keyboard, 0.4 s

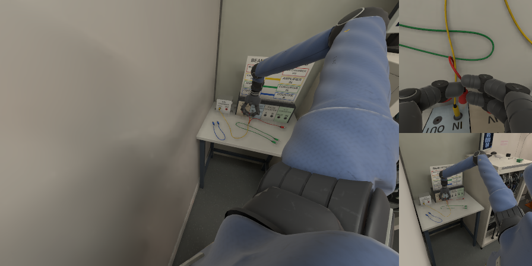R 390 586 908, 0 100 5, -83 -3 55, 0, tips 0 -14 159, 15 2 159, -15 12 161. Base. Head -39 40. Camera 662, 0 65 76, 100 0 0

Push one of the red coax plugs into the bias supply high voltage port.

> a33 f21 w31 q15 l1 thumb 0 3 -2 index 0 -1 -1 middle 0 -3 -1
